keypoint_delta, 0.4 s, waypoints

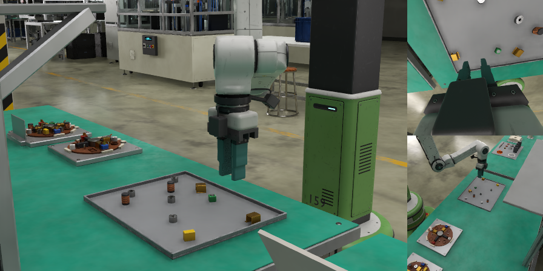R 52 321 962, -1 100 0, -61 0 79, 27. Base. Camera 411, 0 25 97, 100 1 0

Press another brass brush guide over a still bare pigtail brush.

R536531449501499499501500499 B500500500
